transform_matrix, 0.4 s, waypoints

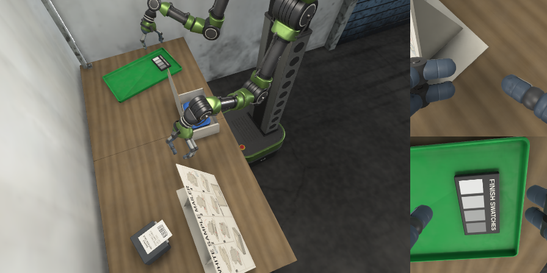R 507 -440 120, 0 3 -100, -99 -17 0, 92, tips 0 -55 146, 12 53 147, -12 54 146. L 668 381 176, 42 51 -75, 61 -77 -18, 40, tips 0 29 130, 12 -28 131, -12 -28 130. Base. Camera 742 870 1114, -19 -48 -86, -90 44 -5
right matrix: 0.171 -0.985 -0.002 0.507 -0.985 -0.171 0.033 -0.440 -0.033 -0.003 -0.999 0.120; gripper: 0.092; thumb: 0.000 -0.055 0.146; index: 0.012 0.053 0.147; middle: -0.012 0.054 0.146
left matrix: 0.668 0.613 0.423 0.668 0.382 -0.769 0.512 0.381 0.639 -0.180 -0.748 0.176; gripper: 0.040; thumb: 0.000 0.029 0.130; index: 0.012 -0.028 0.131; middle: -0.012 -0.028 0.130
base: 0.000 0.000 0.000

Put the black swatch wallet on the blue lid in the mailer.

right matrix: 0.162 -0.987 -0.004 0.501 -0.986 -0.162 0.033 -0.377 -0.033 -0.001 -0.999 0.052; gripper: 0.091; index: 0.012 0.054 0.147; middle: -0.012 0.053 0.146
left matrix: 0.668 0.613 0.423 0.668 0.382 -0.770 0.511 0.381 0.639 -0.180 -0.748 0.176; gripper: 0.039; index: 0.012 -0.027 0.131; middle: -0.012 -0.027 0.131
